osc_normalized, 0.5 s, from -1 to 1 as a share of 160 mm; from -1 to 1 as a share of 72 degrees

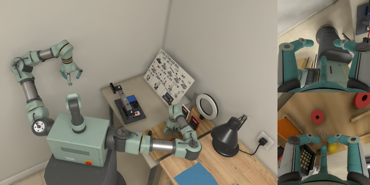R 329 -503 40, 3 -4 -100, 35 94 -2, 22, tips 0 -19 133, 17 10 133, -16 10 133. L 363 169 361, -1 0 -100, 69 -72 -1, 59, tips 0 38 139, 32 -19 139, -32 -19 139. Base. Camera -560 -343 1340, 68 7 -73, 16 -99 6

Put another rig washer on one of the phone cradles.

[-0.001, -0.001, -0.141, 0.000, 0.000, 0.000, 0.69, 0.000, 0.000, 0.000, 0.000, 0.000, 0.000, 0.000, 0.000, 0.000, 0.000, 0.000, 0.000, 0.000, 0.000, 0.000, 0.17, 0.000, 0.000, 0.000, 0.000, 0.000, 0.000, 0.000, 0.000, 0.000, 0.000, 0.000, 0.000]
